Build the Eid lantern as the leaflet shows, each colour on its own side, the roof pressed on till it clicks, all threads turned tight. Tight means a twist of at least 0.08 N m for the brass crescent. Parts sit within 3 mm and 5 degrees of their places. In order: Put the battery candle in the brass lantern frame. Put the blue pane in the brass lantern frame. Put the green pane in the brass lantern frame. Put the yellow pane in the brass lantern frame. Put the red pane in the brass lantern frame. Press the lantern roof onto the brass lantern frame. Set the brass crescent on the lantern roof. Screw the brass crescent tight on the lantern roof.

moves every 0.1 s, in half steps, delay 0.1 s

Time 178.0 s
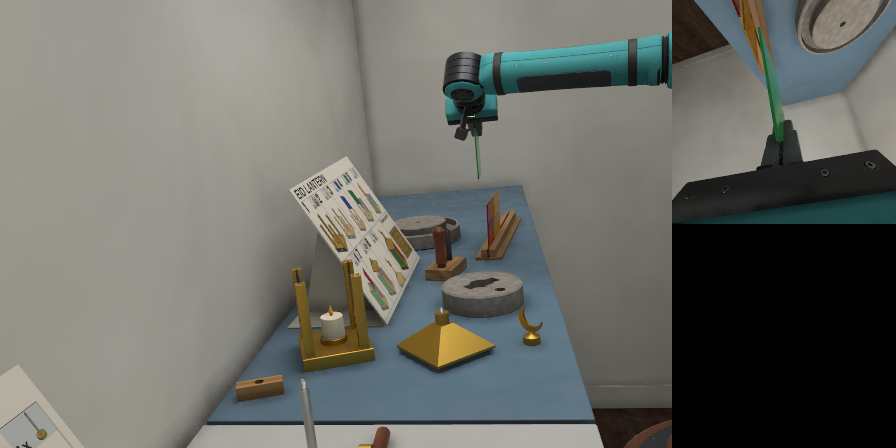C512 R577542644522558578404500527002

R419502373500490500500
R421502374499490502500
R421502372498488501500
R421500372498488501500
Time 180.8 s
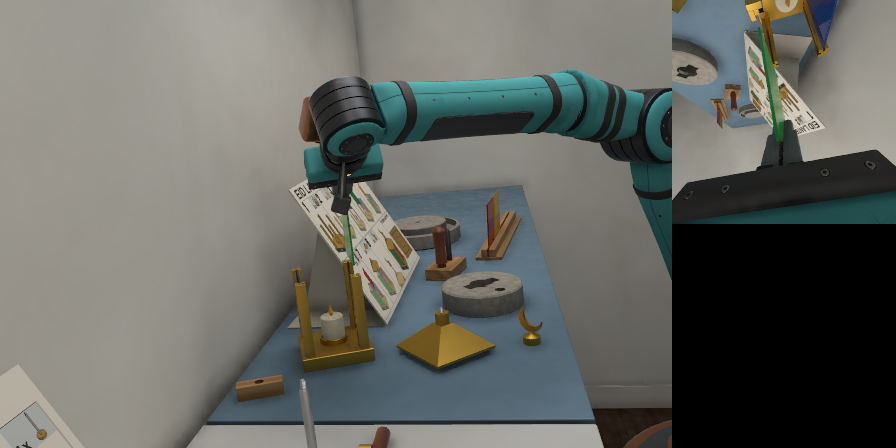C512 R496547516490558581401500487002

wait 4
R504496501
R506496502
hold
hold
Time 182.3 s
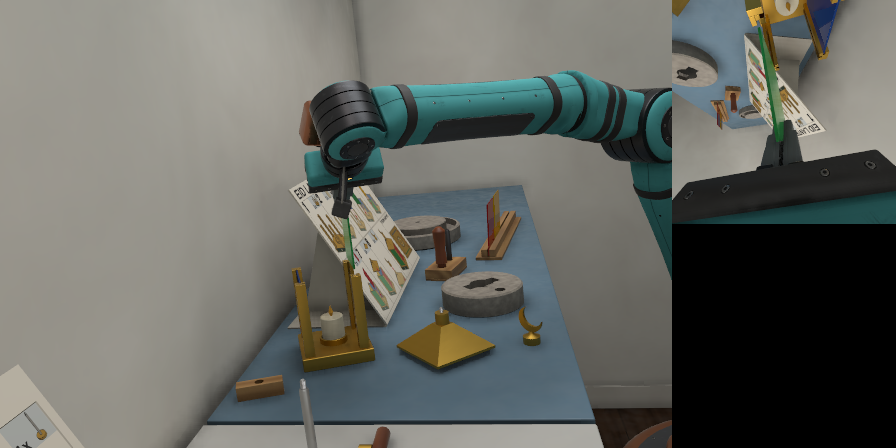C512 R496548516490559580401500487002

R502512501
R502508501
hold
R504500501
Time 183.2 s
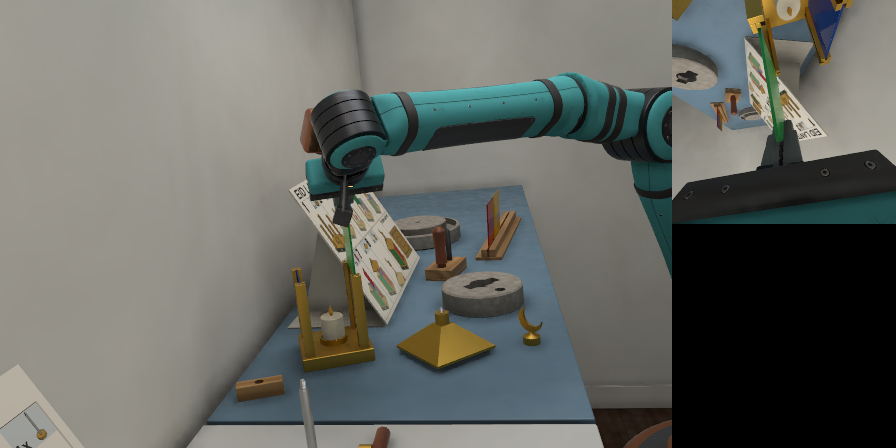C512 R496551516490559580401500487002

R502574501
R502594499
R502604499
R504604499
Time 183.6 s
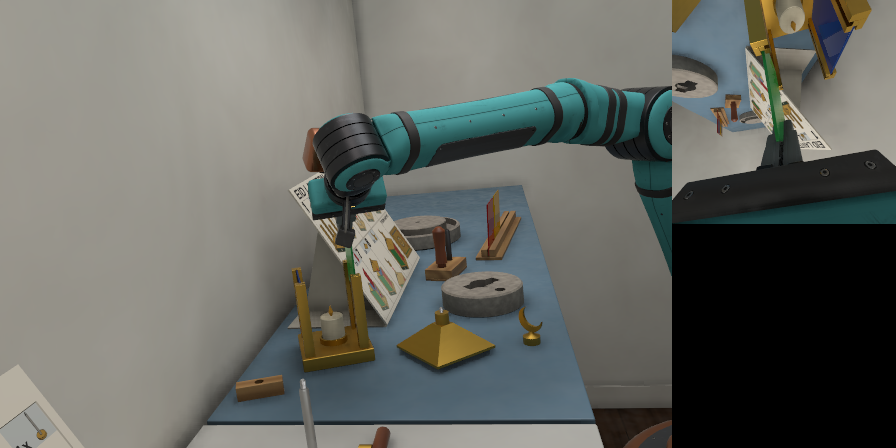C512 R495561516490558581401500487002

R504588501
R504568501
R504546501
R502532499
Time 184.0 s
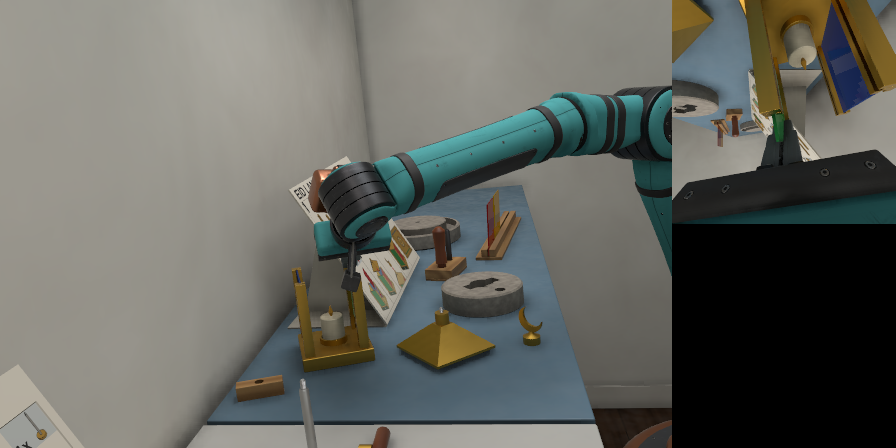C512 R495575516490558581401500487002

hold
hold
R504500501
hold
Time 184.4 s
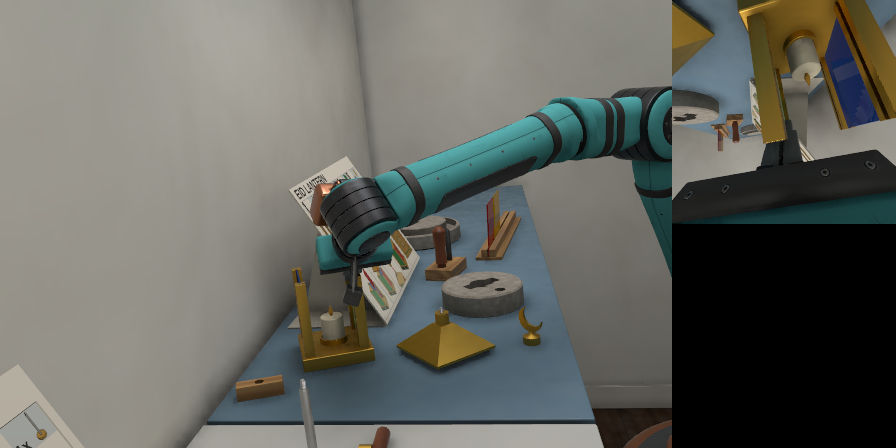C512 R495580516490559580401500487002

hold
hold
R502496501500500500524
hold
hold
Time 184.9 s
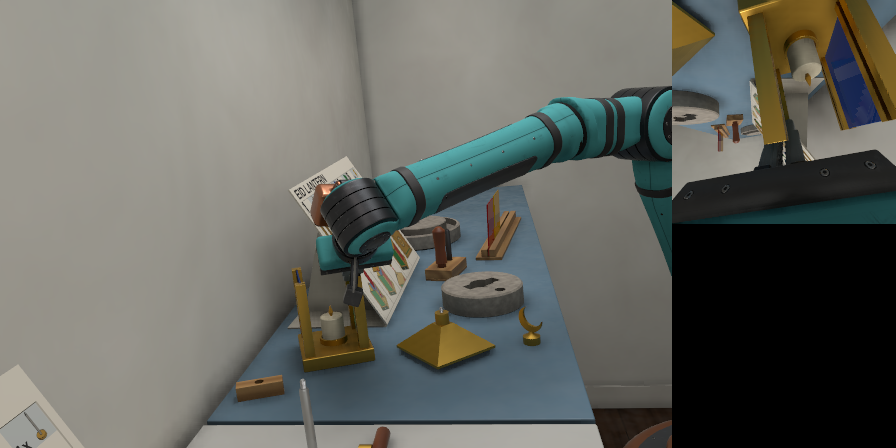C512 R496580516490559580401500487017

hold
hold
hold
R504472501
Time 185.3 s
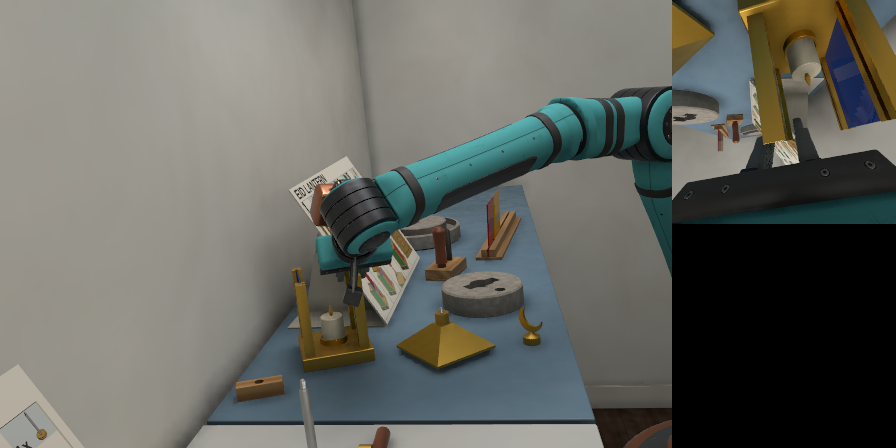C512 R495580516490559580401500487026

R505446504
R514412515
R526398533500504500500
R548416564500508500500
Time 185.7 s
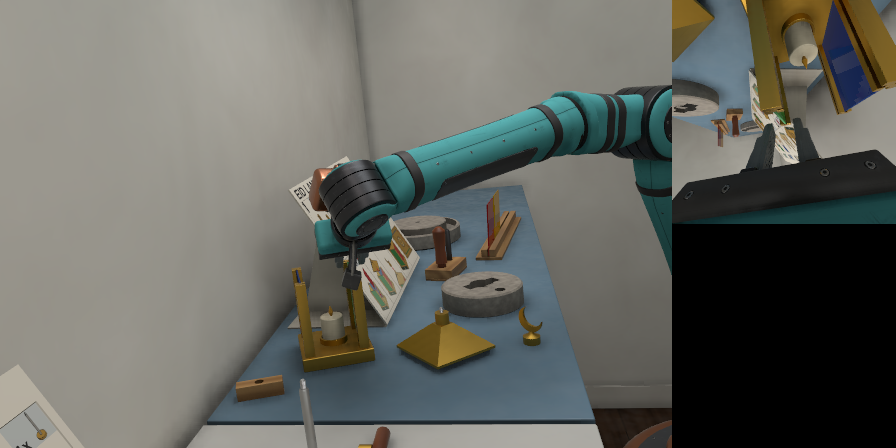C512 R496572517490559580401500487026

R568446593500512500503
R583476615500512500500
R590488623500514500500
R592494626500514500500
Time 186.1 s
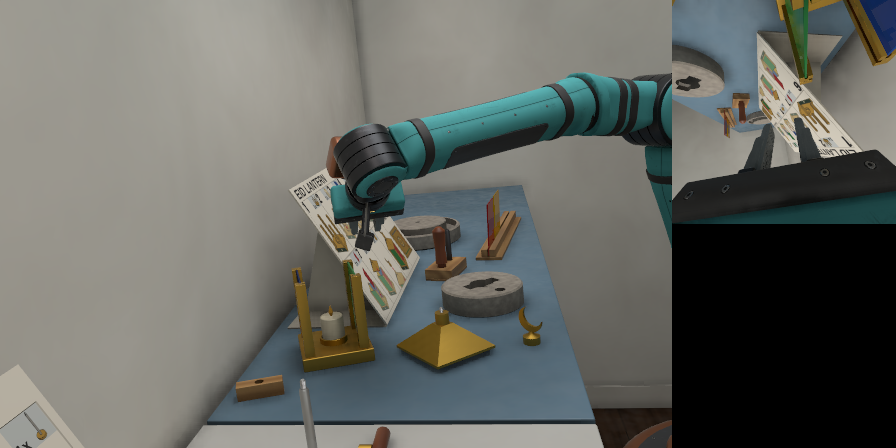C512 R506564531494559581400500493029

R592496626500514500500
R592496626500514500500
R594496626500514500500
R594496626500516500500
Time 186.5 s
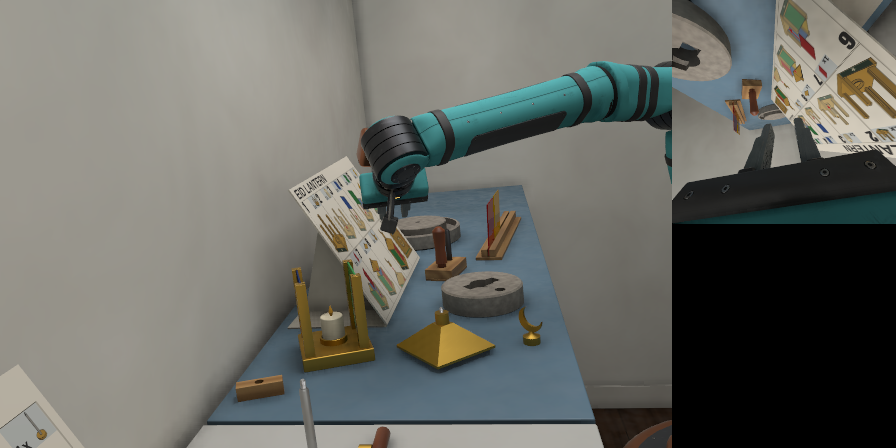C512 R520564551501559581400500500029

R592498624502516501503
R592498624502516501500
R592498624500514500500
R594496626500514500500
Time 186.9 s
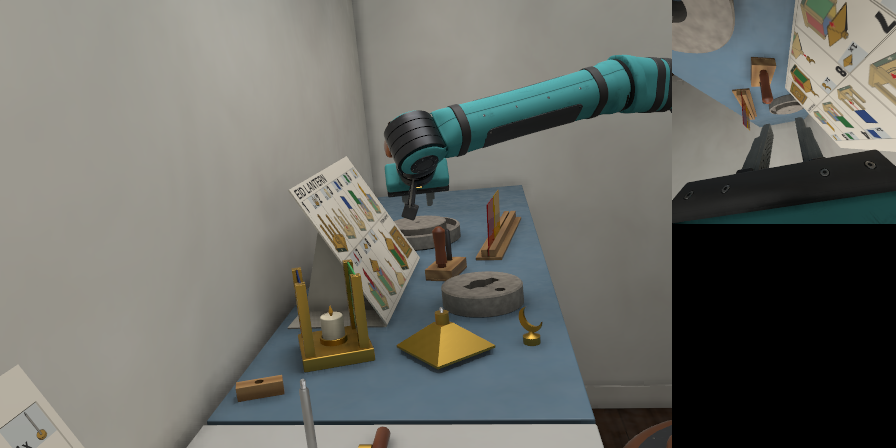C512 R534564571507559581400500509032

R594496626500514500500
R592496626500514500500
R592496626500514500500
R592496626500514500500
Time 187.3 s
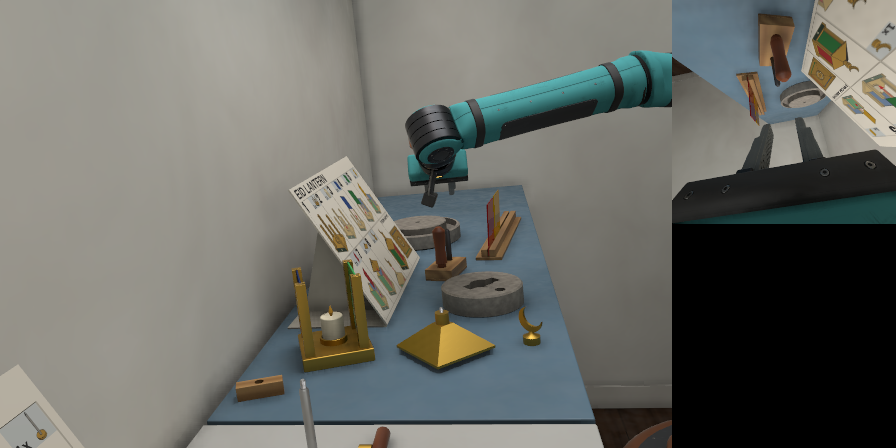C512 R548564591513559580401500516032

R592496626502514501503
R592496626502516501500
R592496626502516501500
R592496626500514500500
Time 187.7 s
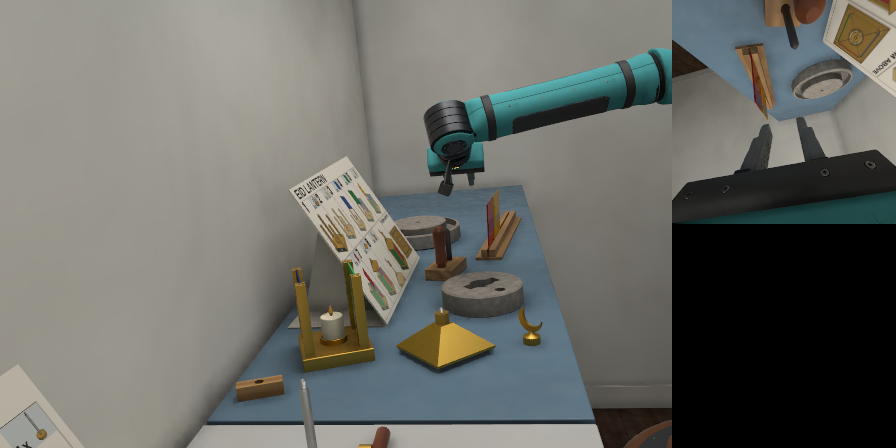C512 R562563611520559578403500524035

R590496625500514500500
R590498623502514501500
R589504623502514501500
R577518611502512499500
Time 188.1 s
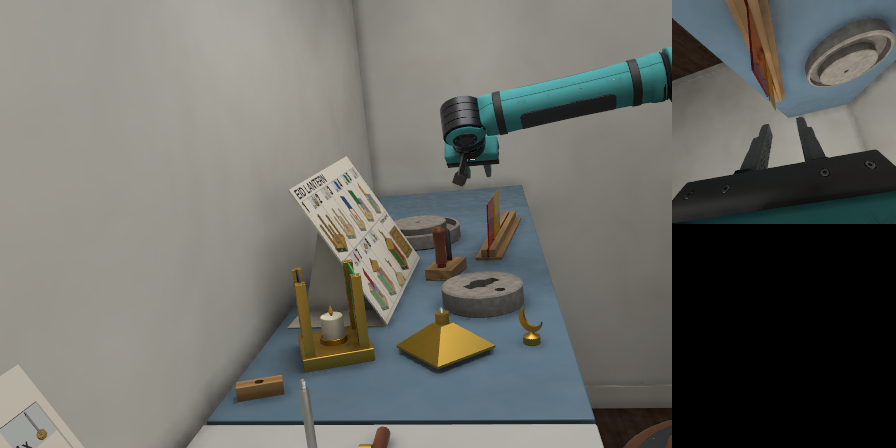C512 R576564631526559576405500532035

R563534596
R544542570
R527542548500502500500
R515528525
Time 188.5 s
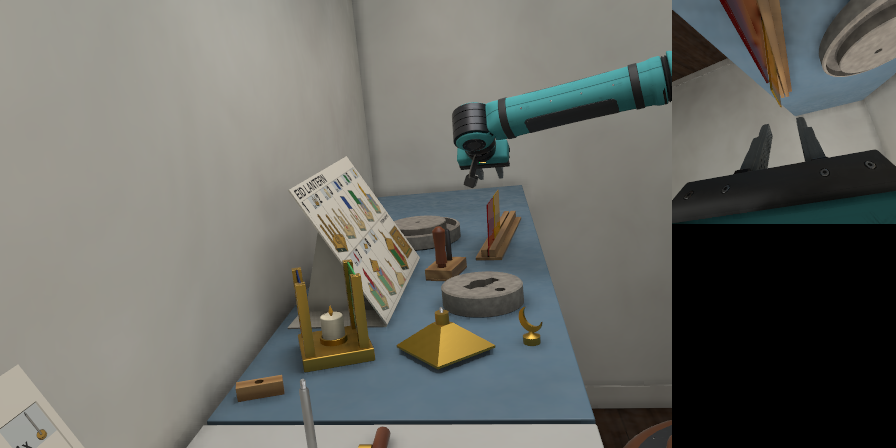C512 R585569646529559575407500536035

hold
hold
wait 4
R499498498
hold
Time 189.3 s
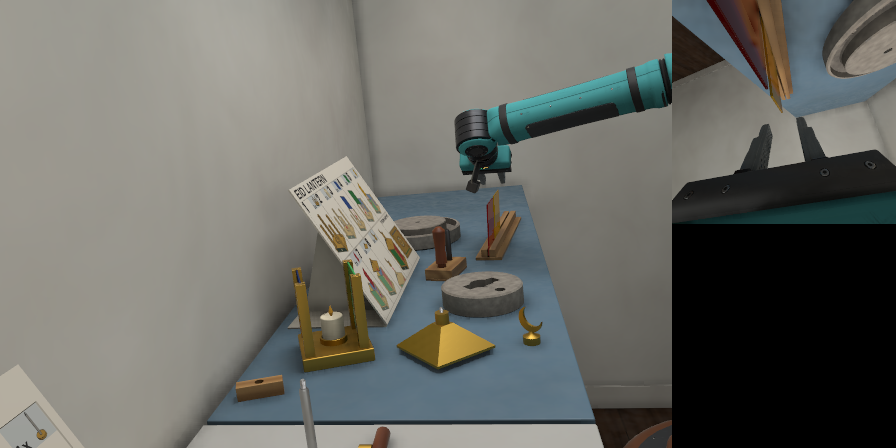C512 R587572648529559575407500536035

hold
hold
R502498499
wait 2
R506512508502500501496
R509528519502500501490
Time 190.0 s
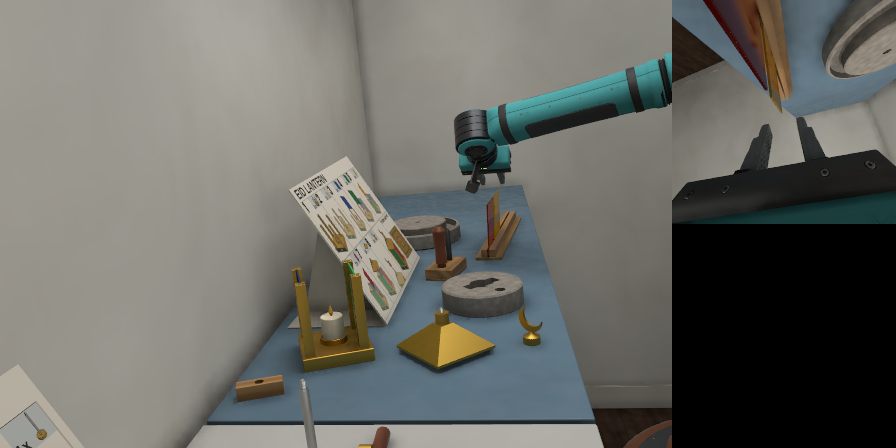C512 R586572648529559575407500536035

R514546529
R514556531500500500500
R511554524
R508544515
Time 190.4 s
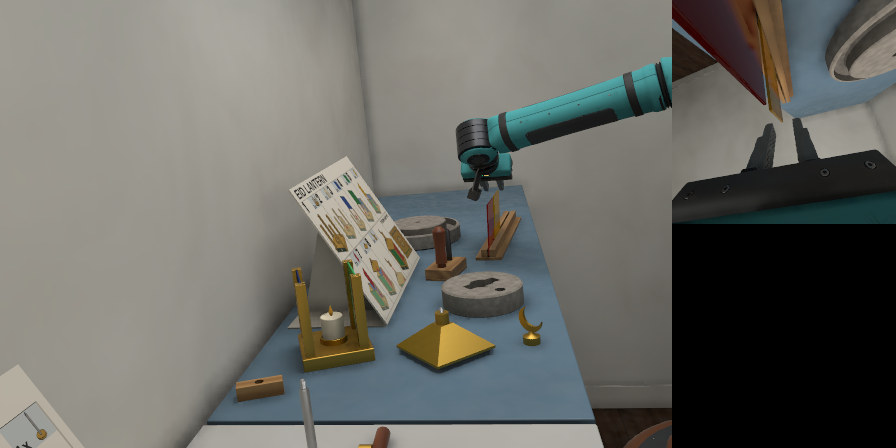C512 R588578652530558576407500536025

R505528506
hold
hold
R502500499500500500475
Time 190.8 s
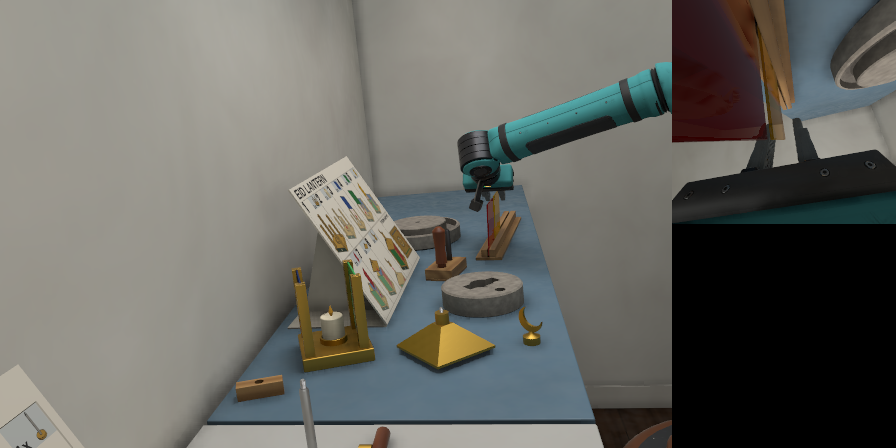C512 R588583654530558576407500536025

hold
hold
hold
hold
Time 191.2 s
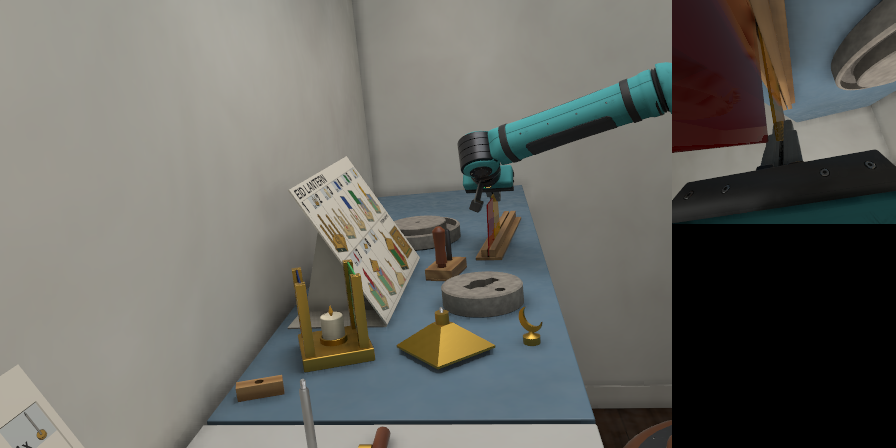C512 R589584654530558576407500536002

hold
R500478500
R500456500
R500422500
R502394499
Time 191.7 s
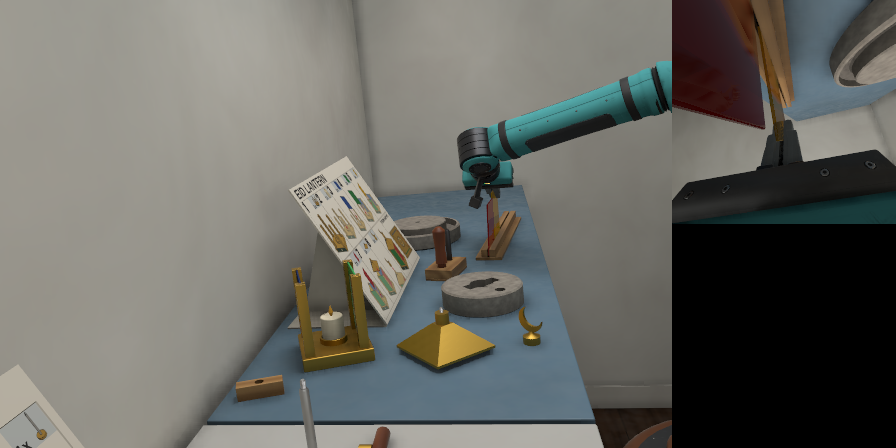C512 R588581654530559575407500536002

R502370499
R499358496
R491354483500494500500
R477362466500486500500
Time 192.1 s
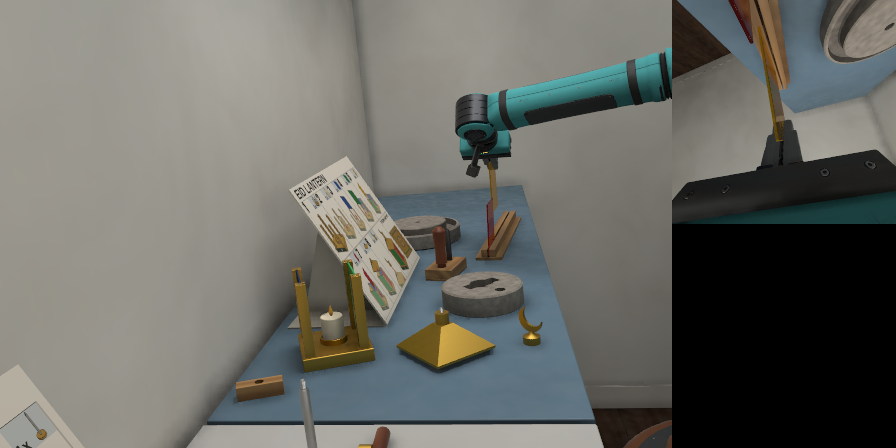C512 R588561653529559575407500536002

R456386437502474501500
R437414412502464501500
R420448392502456501500
R412474382500452500500
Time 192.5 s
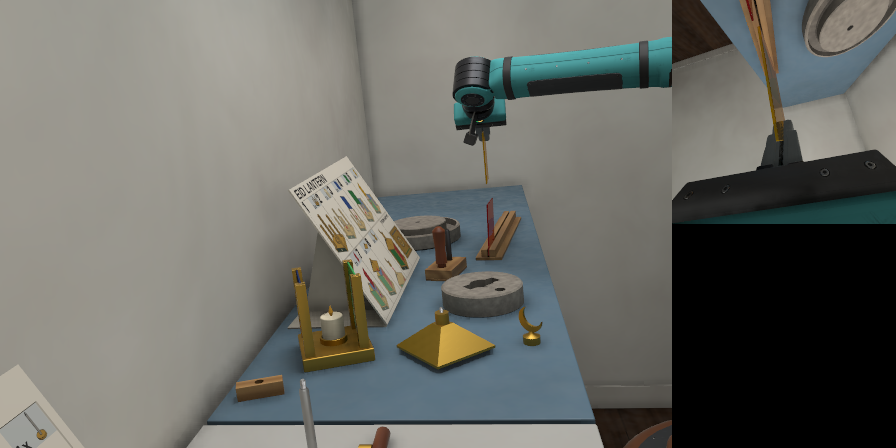C512 R581544644519558579403500523002

R408490376500450500500
R408498374499450502500
R406500374499450502500
R407502372498448501500
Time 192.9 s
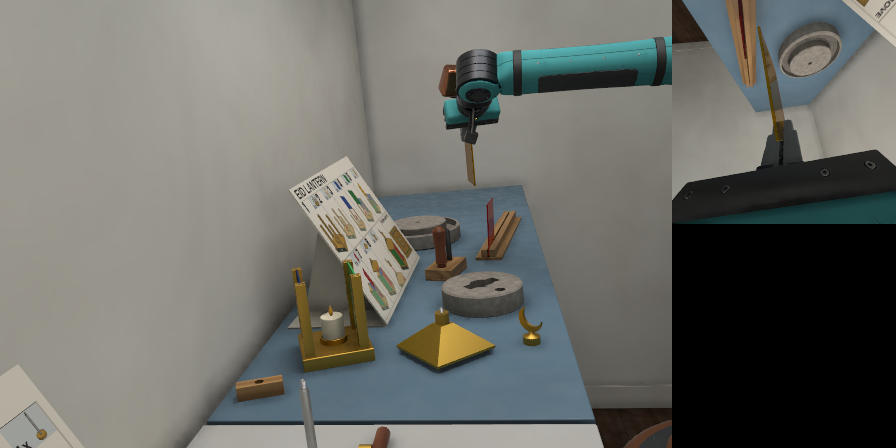C512 R568541627501558582400500501002

R407502372498448499500
R407502370498448499500
R407502370499448502500
R406502369499448502500
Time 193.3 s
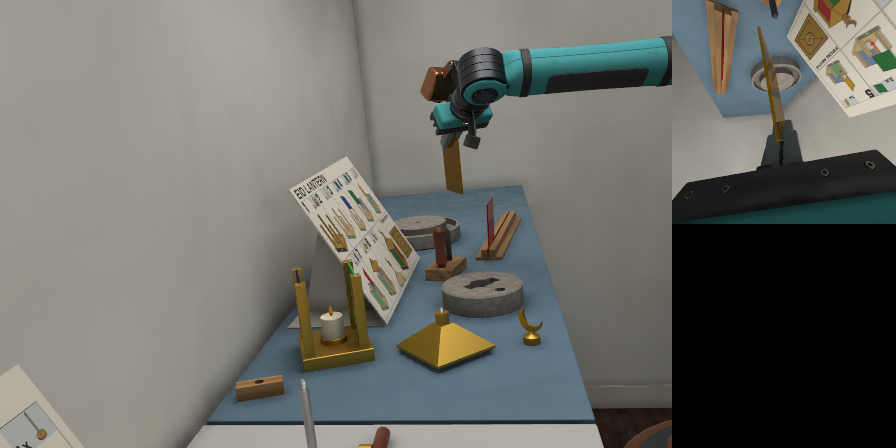C512 R554542607479558579404501474002

R406502367498448501500
R408500368498448501500
R409502366498448499500
R409500366499448502500
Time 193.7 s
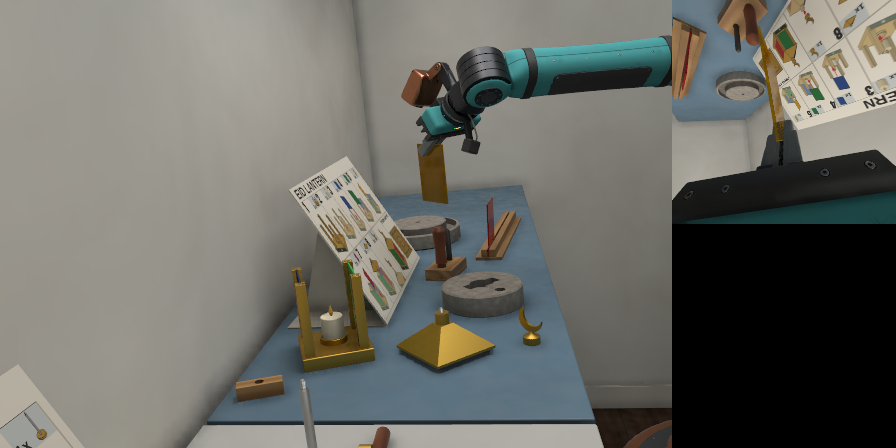C512 R537542584456559568416501446002

R409500366499448502500
R409500366499448502500
R411502365498448499500
R411500365498448499500
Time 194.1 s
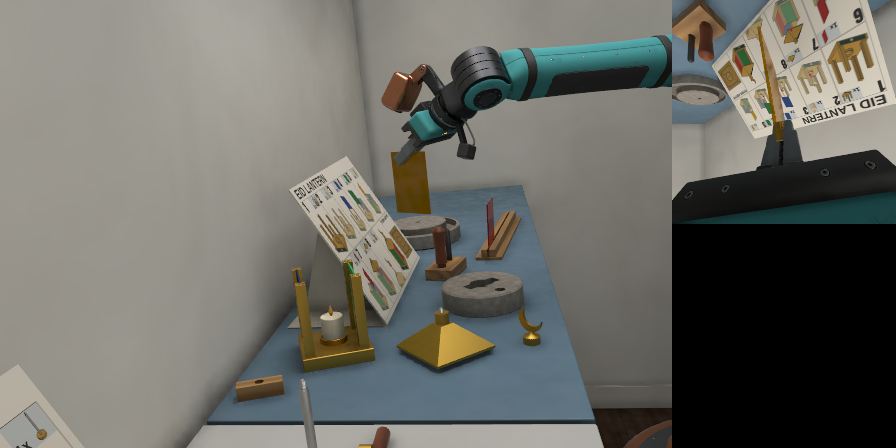C512 R525542566441558556431501427002

R412500363498448501500
R412500363499448502500
R412500363499448502500
R414500363499448502500
